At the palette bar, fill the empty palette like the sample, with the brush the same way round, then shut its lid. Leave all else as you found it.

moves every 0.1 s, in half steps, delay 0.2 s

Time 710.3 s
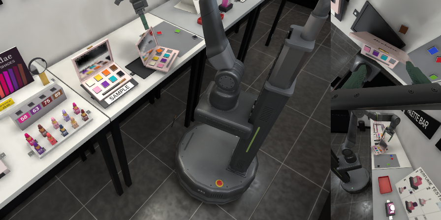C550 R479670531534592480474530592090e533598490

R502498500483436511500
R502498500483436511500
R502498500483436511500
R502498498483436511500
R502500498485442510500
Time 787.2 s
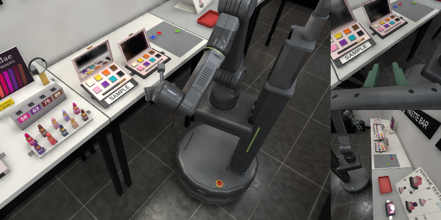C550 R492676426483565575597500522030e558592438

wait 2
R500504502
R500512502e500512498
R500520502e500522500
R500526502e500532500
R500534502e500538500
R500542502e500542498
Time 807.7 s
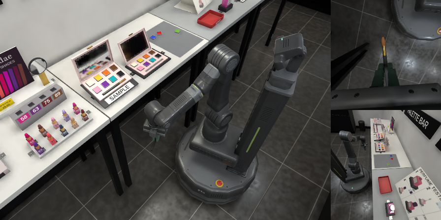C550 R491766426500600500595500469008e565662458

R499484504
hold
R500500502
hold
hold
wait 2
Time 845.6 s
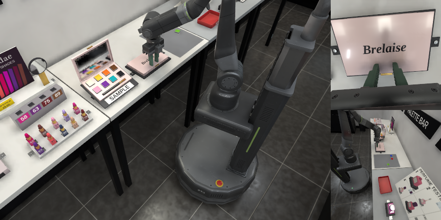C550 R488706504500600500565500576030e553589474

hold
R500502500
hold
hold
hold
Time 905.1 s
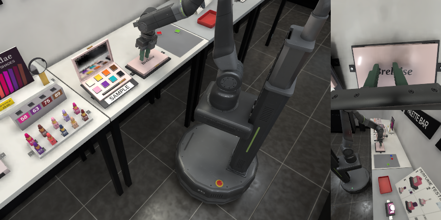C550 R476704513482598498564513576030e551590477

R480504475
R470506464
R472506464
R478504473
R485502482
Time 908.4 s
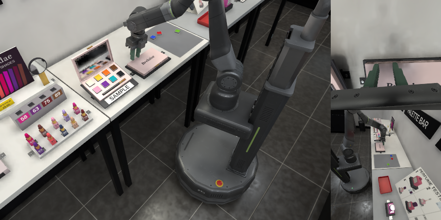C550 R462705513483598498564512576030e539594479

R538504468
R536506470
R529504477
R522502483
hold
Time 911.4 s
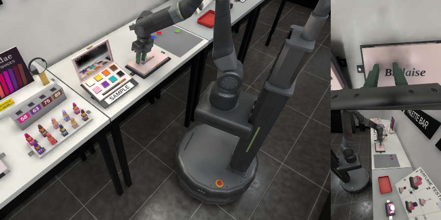C550 R470706506482598499563512576030e547591475

R504492489
R507494477
R508498460
R512498448
R512498448
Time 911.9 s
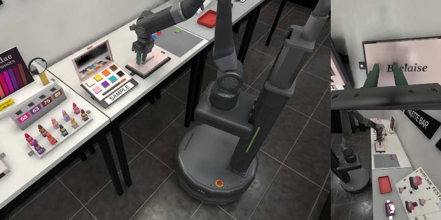C550 R471705501482598499564512576030e549590473

R511498456
R509500468
R507500481
R515502504
R526504524
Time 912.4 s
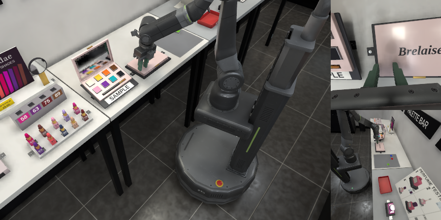C550 R474704491482598499564512576030e553589470

R532506536
R532508536
R524506527
R519506519
R512506512
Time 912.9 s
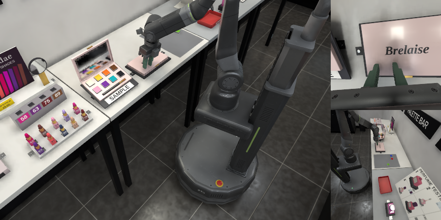C550 R480705497482598498563513576029e557588472

hold
hold
hold
hold
hold
hold
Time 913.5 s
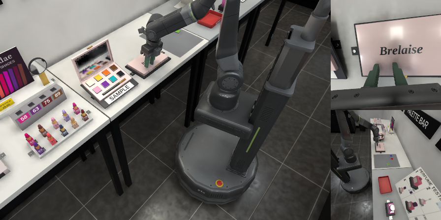C550 R481706499482598498564513576029e557588472

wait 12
R503498504
R505490503
R505492505
R505496505
R505498507
R505498503
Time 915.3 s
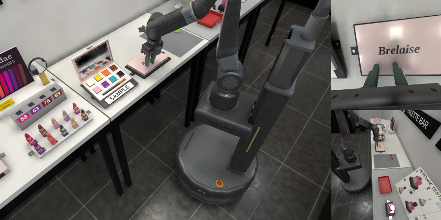C550 R482705500482598499564513576030e558588472

R492502489
R478506473
R470508464
R471508466
R478506473
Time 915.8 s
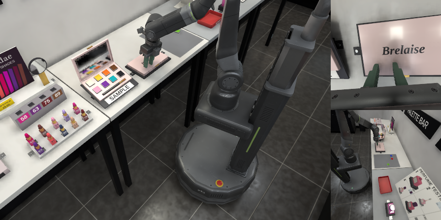C550 R479705496482598499564512576030e556588471

R485506480
R492506489
R495506495
hold
hold
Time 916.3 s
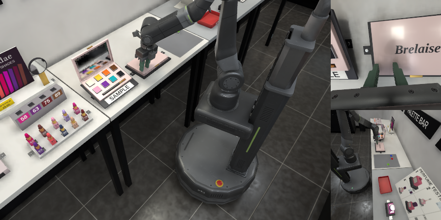C550 R475706492483599499564511576030e553589470

hold
hold
hold
hold
hold
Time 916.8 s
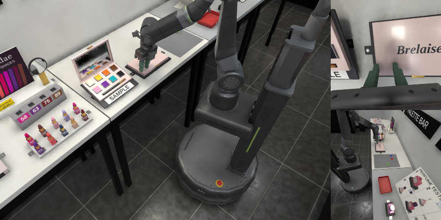C550 R475706491483598499564512576030e553589470

hold
hold
hold
hold
hold
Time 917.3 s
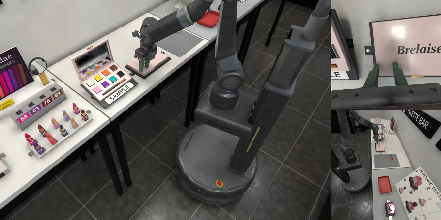C550 R475706491483598499564512576030e553589470

hold
hold
hold
hold
hold
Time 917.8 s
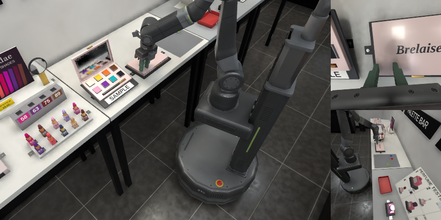C550 R475706491483598499564512576030e553589470

R500496500
R500492500
R493492491
R485494484
R485498480
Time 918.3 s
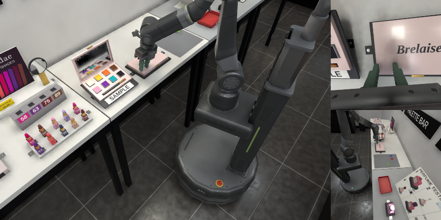C550 R474705491483598499564512576030e554589470

R490500487
R512502512
R534504539
R547506554
R546508552
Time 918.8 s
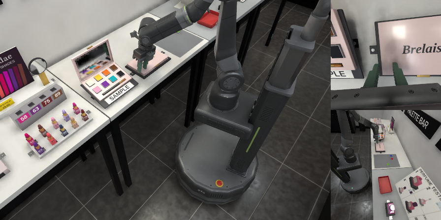C550 R475705492482598499564512576030e554589470

R536506539
R527506528
R515506516
hold
hold
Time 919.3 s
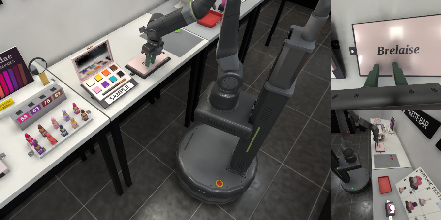C550 R483705500482598498564513576029e558588472

hold
hold
hold
hold
hold
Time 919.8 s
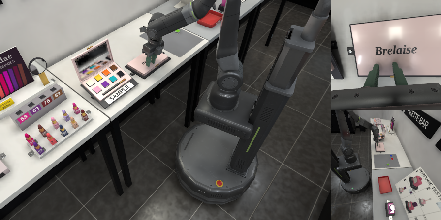C550 R483706501482598499564512576029e558588472

hold
R500506500500500500500
hold
hold
hold
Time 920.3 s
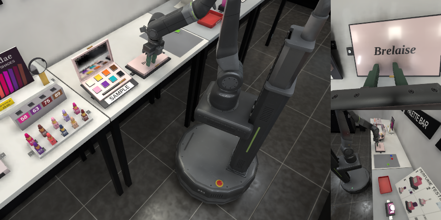C550 R483706501483599499564512576030e558588472

R500500500500500500500
hold
hold
hold
hold
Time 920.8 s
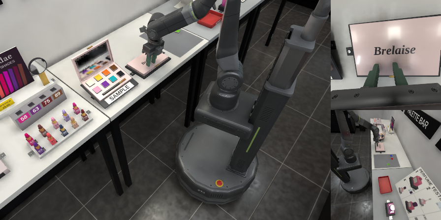C550 R483706501483599500564511576030e558588472

hold
hold
hold
hold
hold
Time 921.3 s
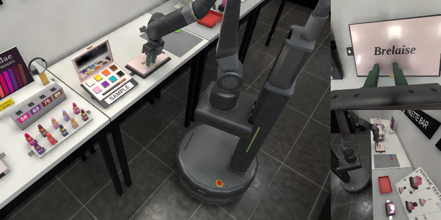C550 R483706501483599500564511576030e558588472

hold
R500492500
R502486502
R509488509
R515496518
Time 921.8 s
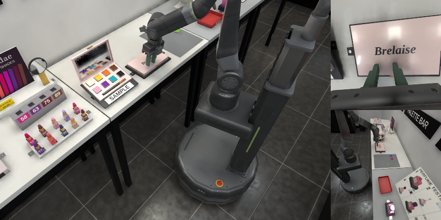C550 R483704501483599500564511576030e559588472

R517500520
R512500514
R490502487
R468504460
R455508446
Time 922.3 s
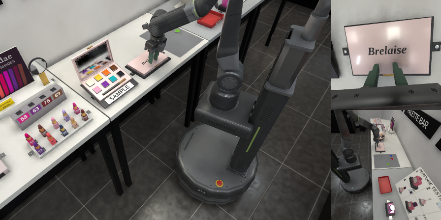C550 R485704504483599499564512576030e560588473

R456510448
R466506461
R480502475
R490500487
hold
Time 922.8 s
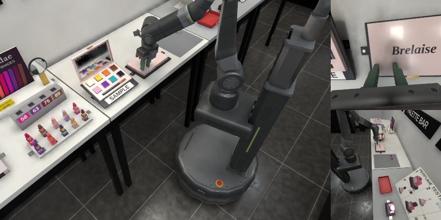C550 R476706492483599500564511576030e553589470

hold
R502500500
hold
hold
hold
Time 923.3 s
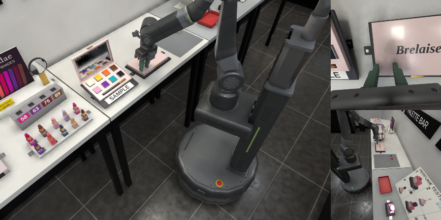C550 R475706492483599500564511576030e553589470

hold
hold
hold
hold
hold
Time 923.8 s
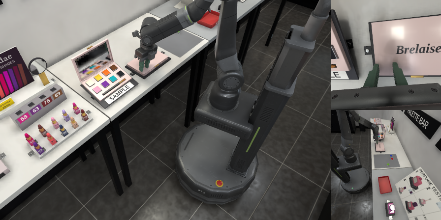C550 R475706492483599500564511576030e553589470

hold
hold
hold
hold
hold
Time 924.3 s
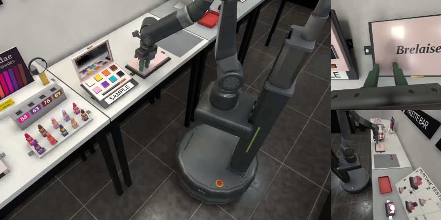C550 R475706492483599500564511576030e553589470

hold
hold
R502492500
R500486500
R496488501
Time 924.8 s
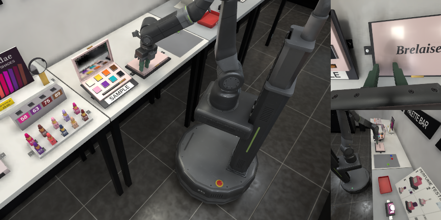C550 R475705492483599500564511576030e554589470

R494494499
R494498499
R492500501
R476502518
R457504537
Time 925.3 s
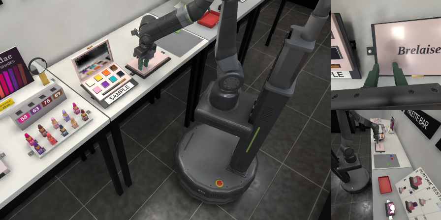C550 R473704492483599500564511576030e553589470

R448508546
R450510544
R461506534
R475502524
R488500512
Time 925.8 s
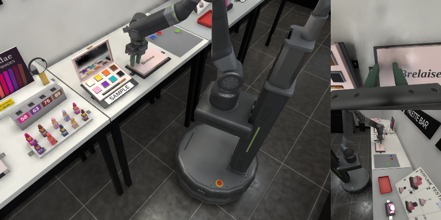C550 R461705502483599499564511576030e541593474

hold
hold
hold
hold
hold
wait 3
